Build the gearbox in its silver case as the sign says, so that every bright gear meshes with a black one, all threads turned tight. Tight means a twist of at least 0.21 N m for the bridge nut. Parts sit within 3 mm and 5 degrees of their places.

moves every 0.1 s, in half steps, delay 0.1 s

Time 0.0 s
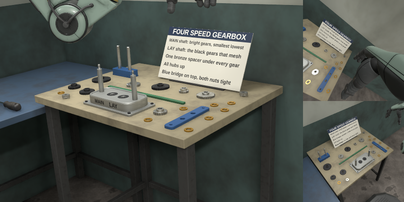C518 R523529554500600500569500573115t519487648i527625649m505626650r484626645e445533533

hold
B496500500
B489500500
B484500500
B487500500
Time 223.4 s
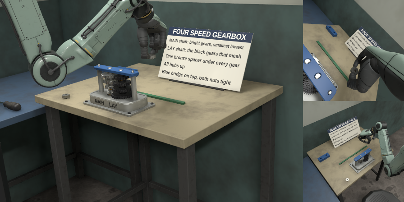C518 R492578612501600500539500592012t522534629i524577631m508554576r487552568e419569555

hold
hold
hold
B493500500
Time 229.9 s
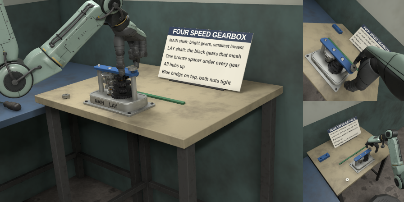C518 R476581593500600500541500591047t522511649i520602650m508552589r487549579e400569538

R519500448
R501500448
R476500463i500495501
R455500489i501495501
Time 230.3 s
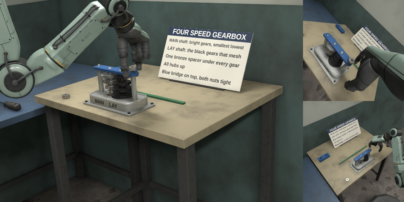C518 R479581584500600501539499592049t520511649i519605649m508552589r487549579e401570536

R446502515i502495501
R458502538i502500500
R487502549i502504500
R522502538i501508500
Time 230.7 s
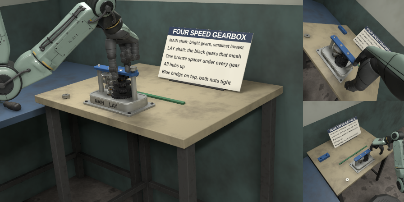C518 R470581585501600500539499592043t520511649i520594650m508552589r487549579e393570535

R549502517i500510500
R556502485i498510500
R548500461i495503499
R511500453i496495500
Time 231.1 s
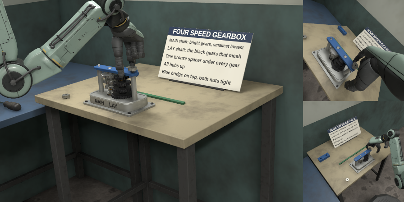C518 R476581589500600500537500593051t520511649i523610650m508552589r487549579e400570537

R476500463i498493500
R453498491i499495500
R448500517i500496500
R464502539i501501501
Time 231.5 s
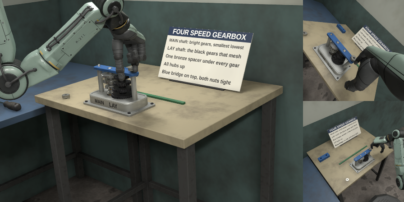C518 R473581582500600500539500592045t519511649i518597650m508552589r487549579e394570535

R491502547i501505501
R522502538i501509500
R548502519i499513500
R557502490i497514499
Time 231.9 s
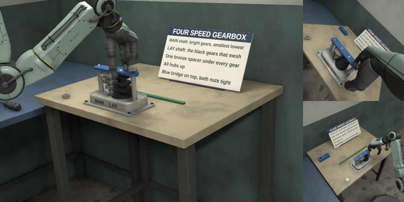C518 R470581589500600500538500593043t520511649i522592650m508552589r487549579e396570536

R556500463500504498500i494514499
R521502452i495497500
R480500462i498494500
R451498491i499494500
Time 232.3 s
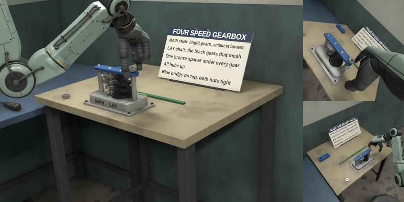C518 R479582584499600500538500593051t519511649i519609649m508552589r487549579e401569536

R446498517i501494500
R462502540
R491502549
R524502539i501508501
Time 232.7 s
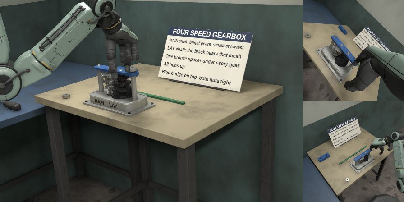C518 R470581585500600500539500592044t520511649i519595649m508552589r487549579e393570535

R551502517i500512501
R558500488i497512500
R552500463i494507499
R515502453i497495500
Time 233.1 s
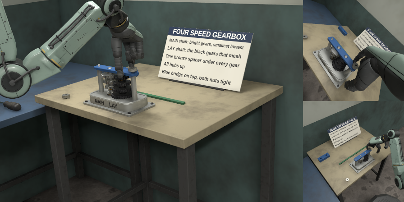C518 R476581589500600500537500593052t520511649i522611650m508552589r487549579e400570537

R478498462i499493500
R455498491i499494500
R448500519i500495500
R464502541i501500500
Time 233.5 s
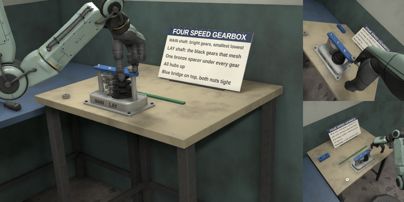C518 R474581581500600500539499592047t519511649i518601650m508552589r487549579e396570535

R491502549i501504500
R524502539i501508501
R549502517i499513501
R553500489i497513500
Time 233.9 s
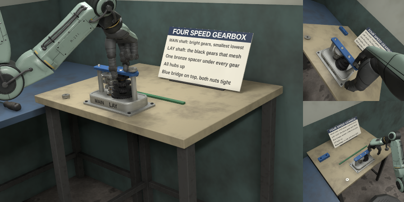C518 R471582590499600500537500593043t520511649i524594650m508552589r487549579e398570536

R550500467i494508499
R527500471
R505498486i498492500
Ri499494500
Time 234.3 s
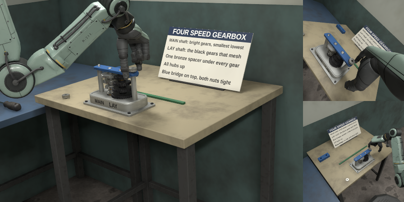C518 R479582585499600501538500593050t519511649i518608650m508552589r487549579e401569537

Ri501495500
Ri502495500
R498500496i502495500
R493500493i502496501
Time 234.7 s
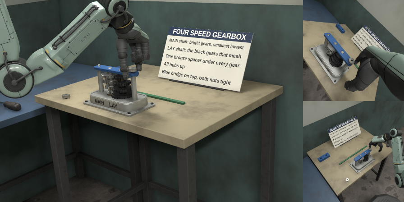C518 R479582585500600500539500592048t520511649i518604649m508552589r487549579e401569536

R491500491
R489500491i503496501
R489500493i503495500
R488502495
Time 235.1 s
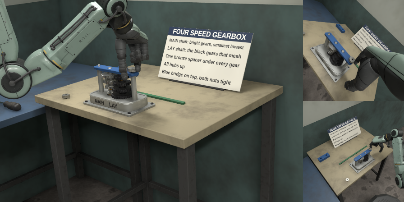C518 R478582583500600500539500592048t520511649i518602650m508552589r487549579e400570536

R486502497
R486500499
R486500499i502502500
R486500499i502504501
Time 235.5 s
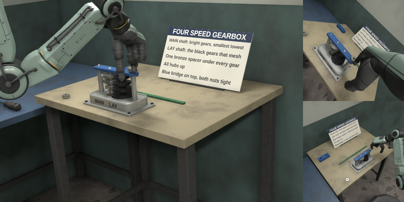C518 R475582582500600500539500592044t520511649i520596650m508552589r487549579e397570535

R488502503i502505501
R489502505i501506500
R491500507i500506500
R491500509i500507500
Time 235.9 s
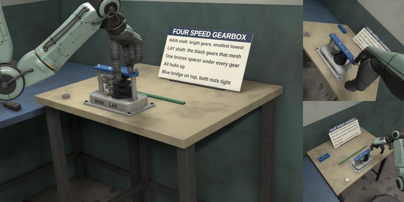C518 R473582582500600500539500592045t520511649i521597650m508552589r487549579e395570535

R491500509i500508500
R493500511i499509499
R495502514i499509499
R496502516i499510499
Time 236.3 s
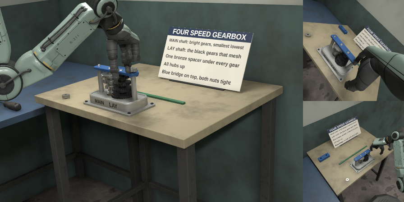C518 R471582583500600500538500592045t520511649i521597650m508552589r487549579e394570535

R498500516i499511499
R500500516i499513499
R504500517i498514499
R508500517i498516499
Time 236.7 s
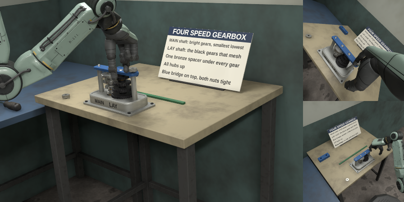C518 R469582585500600500538500592044t520511649i521596650m508552589r487549579e393570535

R513500515i497515499
R515500512i496512499
R515500510i495508499
R515498508i495501500
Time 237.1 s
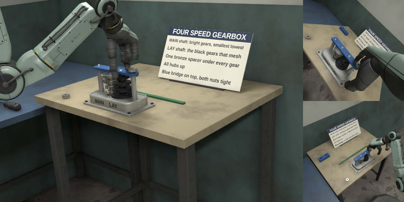C518 R470582588500600500537500593052t520511649i521612649m508552589r487549579e395570536

R514498503i497496500
R512500501i499493501
R512500501i500491501
R514500499i500489501
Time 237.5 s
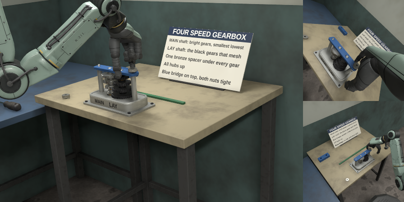C518 R473582590500600500538500593053t519511649i518613649m508552589r487549579e397570536

R514500497i500489501
R513500493i500488500
R513500491i500487500
R511500489i500486500
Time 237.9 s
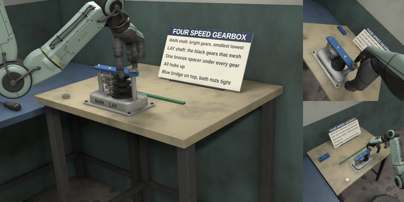C518 R476582590500600500538500593051t519511649i518609649m508552589r487549579e400570537

R509500489i501485500
R505500486i502484500
R504500484i502484501
R500500484i503484501
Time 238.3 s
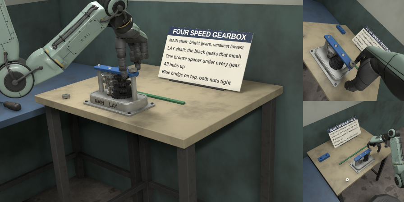C518 R478582588500600500538500592050t520511649i517607649m508552589r487549579e401569537

R497500486i503484501
R495500487i504484500
R491500489
R489500489
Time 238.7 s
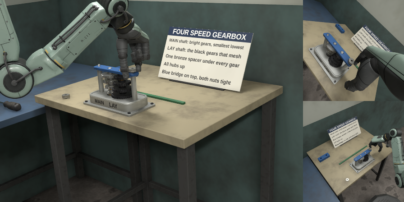C518 R479582585500600500539500592045t520511649i518598650m508552589r487549579e400570536

R491498491i501501500
R493500491i501504500
R495500493i500507501
R492500495i500507501
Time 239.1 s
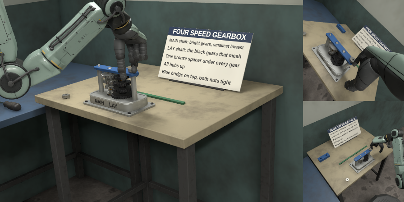C518 R477582583500600500538500592042t520511649i521591650m508552589r487549579e399570536

R490500497i500508500
R488500499i500507500
R486500499i500508500
R486500501i500508500
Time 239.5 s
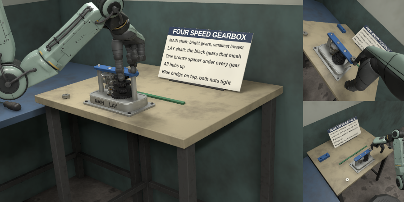C518 R475582581500600500539500592045t520511649i519597650m508552589r487549579e396570535

R487500505i501508500
R491500509
R491500509i501508499
R489500511i501509499
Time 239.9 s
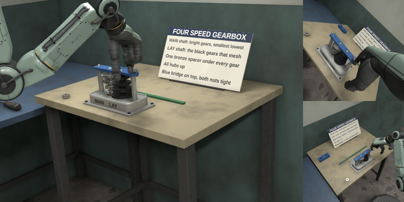C518 R472582582500600500539500592045t520511649i519598650m508552589r487549579e394570535

R491502513i501510499
R495502514i500510500
R499500514i499511500
R500500516i499512500
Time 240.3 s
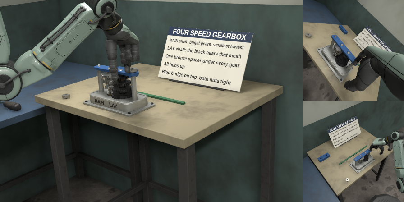C518 R470582583500600500538500592045t520511649i521598650m508552589r487549579e393570535

R500502518i499514499
R502502518i499516499
R506500519i499519499
R500500500i499521499
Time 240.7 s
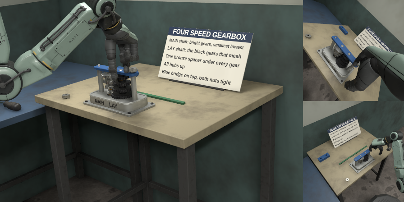C518 R470582585500600500538500592043t520511649i520594650m508552589r487549579e393570535

Ri499524498
Ri499522498
Ri498521498
hold
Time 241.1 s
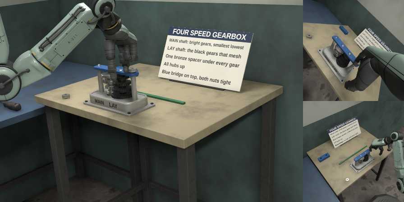C518 R469582584500600500538500592045t519511649i520599650m508552589r487549579e393570534

Ri498521497
R501498506t500502497i499503494
R496496498t500506490i500496488
R496486496t502510483i502492484
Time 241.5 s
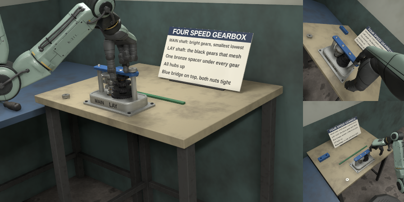C518 R469582584500600500538500592044t520513647i519600647m508552589r487549579e392570534

R498476498t502509484i503489487
R509478511500498500500t502508490i502490492
R521492528500496500500i501496497
R530502539i500497499
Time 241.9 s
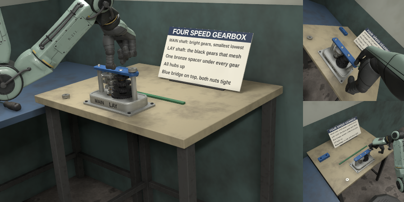C518 R470578585500600500537500593025t522525629i522586631m508552589r487549579e397570536

R532506543500498500500
R528506541
R527508535500498498500i500499500
R522514526t500504499i500496499m500500498r500500499
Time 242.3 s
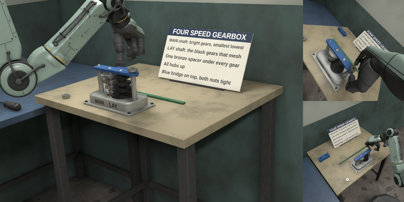C518 R476579593500600500536500593023t522527629i522585630m508552589r487549579e403569539

R511522515t499500500i500499500m499500500r500500501
R504528504t500501500i500501500m500500501r500500501
R500528500m500500501
R500518500
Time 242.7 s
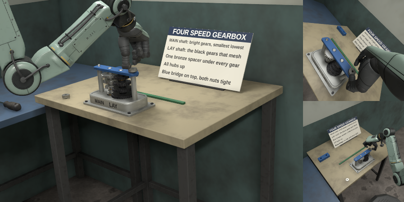C518 R479584597500600499535500594021t522528628i523584630m508552589r487549580e404569539

R500508500
Rt500499500
hold
hold
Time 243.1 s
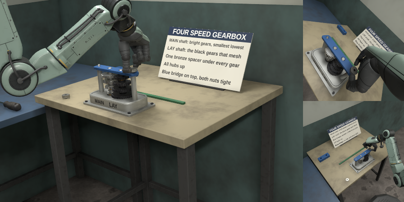C518 R479586597501600500535500594021t522528628i523585630m508552590r487549580e402569539

Rt500504500i500497500
Rt500507500i501494500
Rt500510500i501491500
Ri501490500
Rt500500499i500499499m500500499r500500499
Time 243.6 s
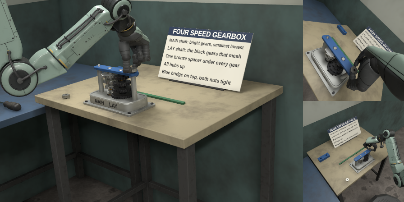C518 R479586597501600500535500594013t522533629i523579630m508552590r487549580e402569539

Rt501506496i501493495m500500497r500500496
R500502500t502514493i503487492m500500496
Rt502515493i503486493m500500496r500500496
Rt502518493i503483493m500500496r500500497
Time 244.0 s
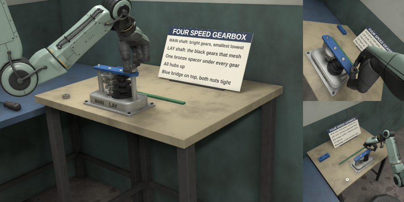C518 R479586597501600500535500594012t522534628i524577629m508552587r487549577e402569539

Ri503482492m500500496r500500497
R498500500500508500500t502518492m500500496r500500497
R498502500500524500500m500500496r500501497
R498502500500534500500
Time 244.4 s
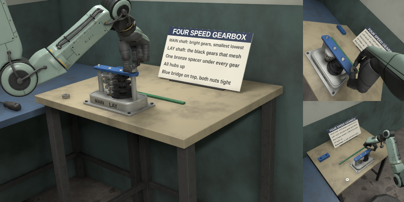C518 R479586597501600500540500592011t522534629i525577630m508553581r487549572e400569538

R498502500500538500500m500500497r500501497
R500502500500538500500
R500502500500540500500m500501498r500501498
R500502498500540500500
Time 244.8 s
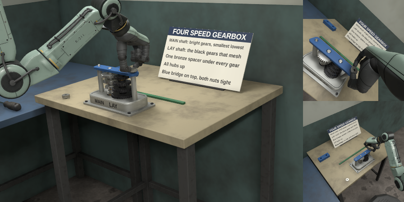C518 R479586597501600500561499579011t521534629i525577630m508553577r487550569e396570537

R502502498500540500500m500501499r500502499
R502502496498540500500
R500502496498538500500
R500502498500530500500
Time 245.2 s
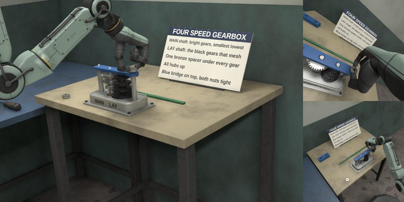C518 R479586596501600500581500558012t519535629i525577630m508554576r487552568e393570536

hold
Rt507518492
R500502500500502500500
hold
hold
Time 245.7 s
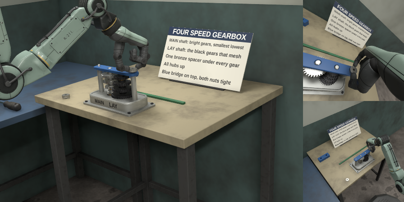C518 R479586596501600500588499547011t519535628i525577630m508554576r487552568e392570536

Rt504509496i501491496
Rt499500500i500499500
Rt500499500i500501500
hold
Rt500498500i500501500
R500502500i500501500
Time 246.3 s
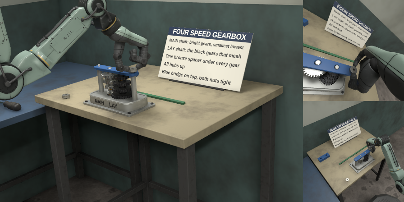C518 R479586596501600500589499546013t519534628i525578631m508554576r487552568e392570536

Rt500494501i499505500m500500501r500500501
Rt502493501i498507500m500499506r500498505
Rt503496500m500500507r500499506
Ri498502500m500500507r500499506
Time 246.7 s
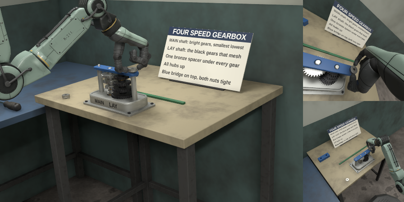C518 R479586596500600500589500546021t519528629i524583631m508553578r487551569e391570536

Rm500500507r500499506
Rm500499506r500498505
R498490502r500498504
R494472503
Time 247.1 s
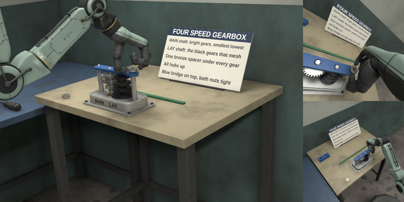C518 R479586596501600500589499546023t522527629i522585631m508553588r487549578e391570536

R475466514500496500500
R445470531498488500500
R419478544498482502500
R409486549500478502500
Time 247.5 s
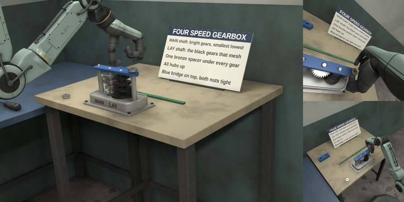C518 R473580600501600500587499550023t522527629i522585631m508552589r487548580e392570537

R406496551502476502500
R406504551502478502500
R406512551500478502500
R406522551500478502500
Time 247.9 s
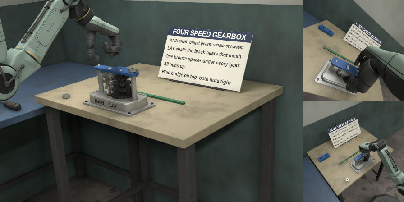C518 R452578611501600500577499564023t522527629i522585631m508552589r487548580e388570533

R409534549500476502500
R413544548502476502500
R417554546502478502500
R419560544502478502500
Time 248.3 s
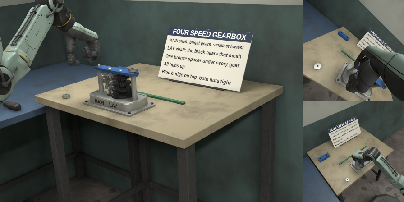C518 R430586623501600499563500577023t522527629i522585631m508552589r487548580e385570527

R421562542502478502500
R423560543502478502500
R438558538502482502500
R463554530502488502500
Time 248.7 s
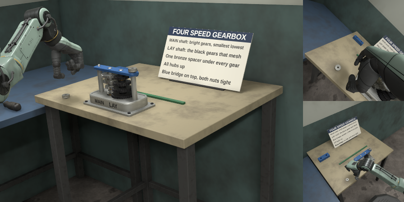C518 R415598632501600499552500586023t522527629i522585631m508552589r487548580e386570525

R488546523502492502500
R506538517
R511526509
hold
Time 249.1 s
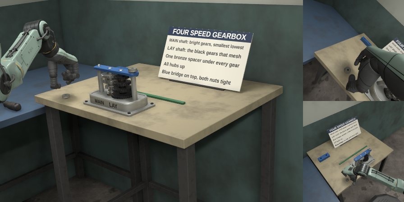C518 R411608637500600500546500589023t522527629i522585631m508552589r487548580e386570526

R502502500
hold
hold
R495512508
